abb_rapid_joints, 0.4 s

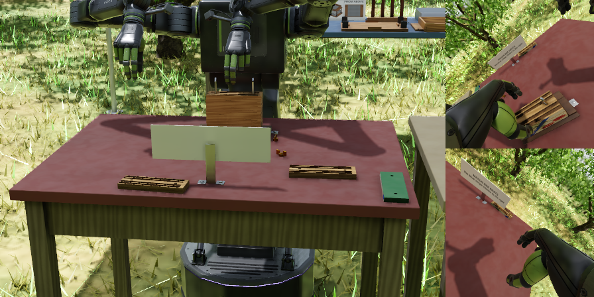R joints 110 74 -88 130 76 -82 58, 414 -272 220, 1 0 -100, 100 0 1, 69, tips 15 5 124, 24 88 126, 6 89 126, -10 41 66, -22 39 59. L joints 116 11 -90 138 81 -95 128, 283 -7 179, -2 -3 -100, -100 -1 2, 69, tips 15 -5 124, 24 -89 125, 6 -89 125, -10 -40 65, -22 -39 60. Torso joints 352. Base. Camera 2212 276 616, -93 -15 -32, -16 99 -2
T_ROB_R: MoveAbsJ [109.6,73.7,-88.0,130.2,76.4,-81.9,57.5], vmax, fine, tool0;
T_ROB_R: g_MoveTo 69.1;
T_ROB_R: Set_thumb [14.5,4.6,124.5];
T_ROB_R: Set_index [23.8,88.4,125.7];
T_ROB_R: Set_middle [6.3,89.1,125.9];
T_ROB_R: Set_ring [-9.8,40.6,65.6];
T_ROB_R: Set_little [-21.5,39.1,59.5];
T_ROB_L: MoveAbsJ [115.6,11.1,-90.3,138.0,80.8,-95.2,127.6], vmax, fine, tool0;
T_ROB_L: g_MoveTo 69.0;
T_ROB_L: Set_thumb [14.7,-4.9,124.5];
T_ROB_L: Set_index [23.6,-88.8,125.4];
T_ROB_L: Set_middle [6.3,-88.9,125.2];
T_ROB_L: Set_ring [-9.9,-39.8,65.5];
T_ROB_L: Set_little [-21.5,-39.3,59.6];
Set_torso [352.5];
Set_base [0.0,0.0,0.0];

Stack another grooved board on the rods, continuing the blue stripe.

T_ROB_R: MoveAbsJ [109.6,73.6,-88.0,130.2,76.3,-82.0,57.6], vmax, fine, tool0;
T_ROB_R: Set_thumb [14.6,3.9,124.5];
T_ROB_R: Set_index [23.8,88.2,125.8];
T_ROB_R: Set_middle [6.3,89.0,126.0];
T_ROB_R: Set_ring [-9.8,40.6,65.0];
T_ROB_R: Set_little [-21.4,39.1,58.8];
T_ROB_L: MoveAbsJ [117.2,29.9,-84.5,139.3,85.0,-93.4,106.8], vmax, fine, tool0;
T_ROB_L: g_MoveTo 68.8;
T_ROB_L: Set_thumb [14.8,-5.1,124.5];
T_ROB_L: Set_index [23.6,-89.1,125.1];
T_ROB_L: Set_middle [6.2,-89.5,125.2];
T_ROB_L: Set_ring [-9.9,-39.9,66.0];
T_ROB_L: Set_little [-21.2,-39.2,58.9];
